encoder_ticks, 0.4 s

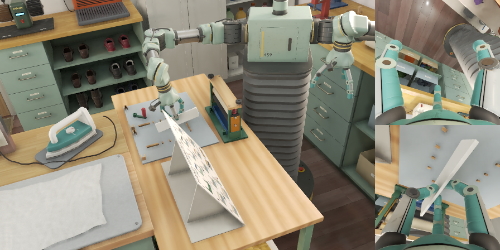R joints 103 70 -105 94 -107 106 -35, 440 -421 1005, -10 18 -98, -90 -43 1, 19, tips 0 -6 146, 20 12 147, -20 12 147. L joints 108 46 -80 117 -115 131 -63, 400 210 1154, 0 0 -100, 0 -100 0, 142, tips 0 82 147, 71 -41 147, -71 -41 147. Torso joints 400. Base. Camera 1642 -54 1875, -78 -21 -59, -19 98 -9
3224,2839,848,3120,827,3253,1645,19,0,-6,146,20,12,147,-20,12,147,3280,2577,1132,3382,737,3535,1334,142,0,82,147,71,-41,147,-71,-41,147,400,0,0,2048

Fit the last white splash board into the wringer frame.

3224,2847,853,3180,869,3243,1920,5,0,3,141,18,6,146,-19,6,145,3280,2577,1132,3382,737,3535,1334,142,0,82,147,71,-41,147,-71,-41,147,400,0,0,2048
